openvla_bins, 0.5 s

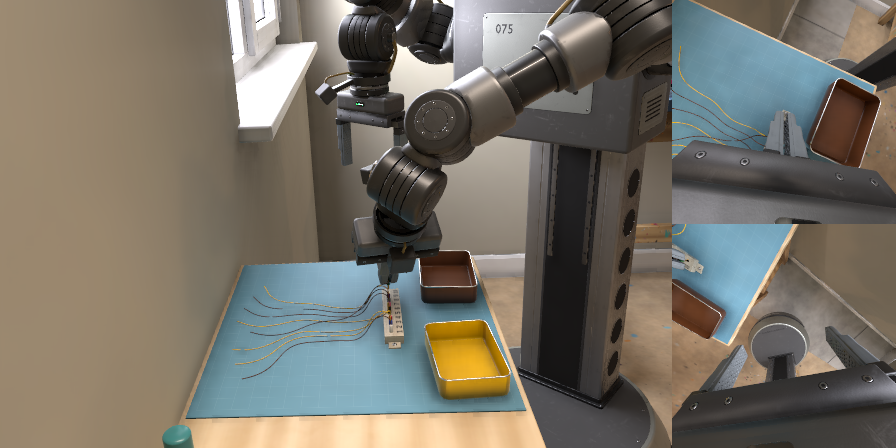R 62 -103 1067, 6 92 38, -72 -23 66, 110. L 76 73 909, -4 57 82, 99 -11 12, 4. Camera 1265, -6 -92 -38

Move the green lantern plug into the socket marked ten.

128 128 128 128 128 128 255 128 134 130 128 128 128 9
